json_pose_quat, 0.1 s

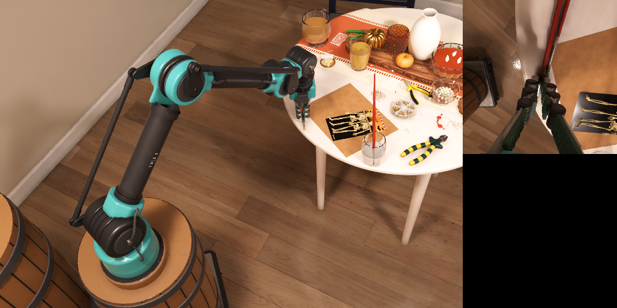R 851 305 20, 0 0 -100, 97 -23 0, 6. Camera 509 -806 1339, 4 62 -79, 96 -24 -13
{"arm": {"position": [0.851, 0.305, 0.020], "rotation": [0.000, 0.784, 0.621, -0.001], "gripper": 0.006}}

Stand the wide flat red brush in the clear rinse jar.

{"arm": {"position": [0.845, 0.315, 0.025], "rotation": [0.000, 0.789, 0.614, -0.001], "gripper": 0.000}}
